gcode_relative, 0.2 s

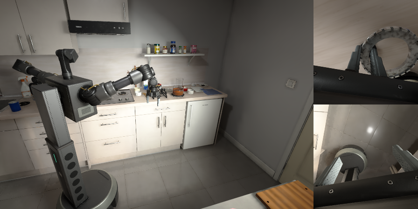R 563 -385 1078, 0 0 -100, 0 -100 0, 110. L 79 779 1006, 0 -1 -100, -35 94 -1, 20. Base. Camera -454 -1152 1618, 75 53 -40, 58 -81 1

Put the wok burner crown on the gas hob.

T1 G91 G1 X-0.5 Y-0.3 Z0.0
T2 G91 G1 X0.3 Y-0.2 Z-0.2 A0.0 B0.0 C0.0 S0.0
M100 (base) 12.3 -0.3 -3.1
